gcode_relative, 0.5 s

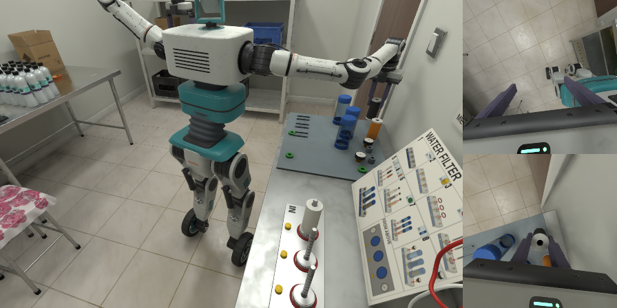R 488 -613 130, 9 -2 -100, -18 -98 0, 41. L 223 298 377, 0 0 -100, 0 -100 0, 128. Base. Camera -753 -627 633, 67 45 -59, 54 -84 -3

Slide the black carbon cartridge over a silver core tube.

T1 G91 G1 X-46.0 Y18.9 Z96.5 A0.2 B-0.1 C0.2 S31.1
